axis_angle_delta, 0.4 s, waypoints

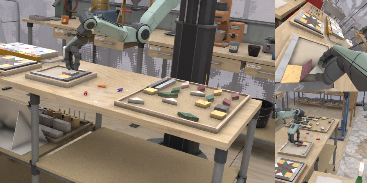R 712 -151 61, 4 15 -99, -15 -98 -16, 31, tips 19 31 148, 31 81 150, 8 81 150, -13 48 79. Base. Camera 1836 1290 535, -71 -63 -31, -68 73 8

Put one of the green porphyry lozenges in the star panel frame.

position: -0.1 -0.2 0.2; rotation: 0.42 -0.10 -0.90 16.2; gripper: 3.1; thumb: 0.0 0.0 0.0; index: 0.0 -0.1 0.0; middle: 0.0 0.0 0.0; ring: 0.0 0.0 0.0
base: 0.0 0.0 0.0
